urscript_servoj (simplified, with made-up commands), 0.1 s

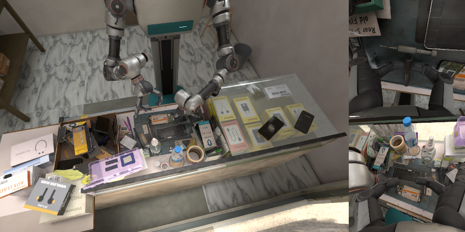R joints 18 21 -27 135 25 -93 120, 558 -165 249, 61 36 -71, 33 -93 -18, 30, tips 0 -25 129, 23 102 129, 0 23 130, -23 102 129. L joints 51 9 -70 70 -134 92 -33, 519 17 7, 0 10 -99, 2 -99 -10, 9, tips 0 17 128, 23 -94 137, 0 -10 129, -23 -94 137. Torso joints 748. Base. Camera 1035 -167 1004, -48 11 -87, 20 98 1
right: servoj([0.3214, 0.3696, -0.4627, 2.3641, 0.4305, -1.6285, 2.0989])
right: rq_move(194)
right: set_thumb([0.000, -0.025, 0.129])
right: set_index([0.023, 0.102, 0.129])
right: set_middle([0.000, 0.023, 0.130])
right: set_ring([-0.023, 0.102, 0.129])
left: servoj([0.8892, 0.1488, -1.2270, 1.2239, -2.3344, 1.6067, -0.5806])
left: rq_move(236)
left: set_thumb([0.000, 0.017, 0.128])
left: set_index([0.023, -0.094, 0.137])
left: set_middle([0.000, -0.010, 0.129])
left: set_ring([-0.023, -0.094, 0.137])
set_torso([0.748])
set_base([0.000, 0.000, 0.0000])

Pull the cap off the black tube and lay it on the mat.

right: set_middle([0.000, 0.023, 0.131])
left: servoj([0.9102, 0.1574, -1.2213, 1.2614, -2.3156, 1.6443, -0.5645])
left: rq_move(255)
left: set_thumb([0.000, 0.011, 0.125])
left: set_index([0.023, -0.091, 0.139])
left: set_middle([0.000, -0.001, 0.126])
left: set_ring([-0.023, -0.091, 0.139])
